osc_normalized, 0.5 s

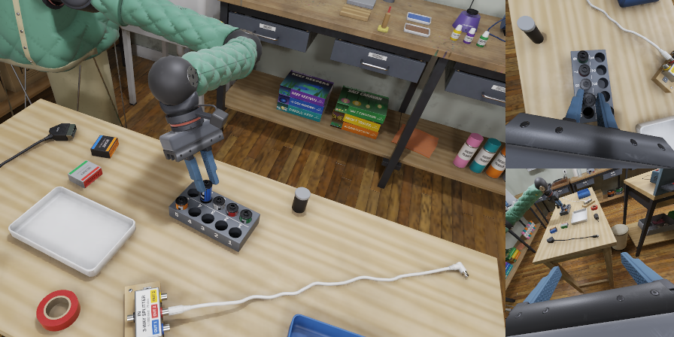R 781 -40 217, 12 87 -47, 99 -16 -5, 110. L 680 828 84, 27 40 -88, 83 -56 0, 23. Camera 1187 972 634, -72 -8 -69, -20 97 10

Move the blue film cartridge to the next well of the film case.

[0.001, -0.001, -0.002, 0.000, 0.000, -0.001, -1.00, 0.005, -0.003, -0.045, 0.000, 0.000, -0.001, 0.75]
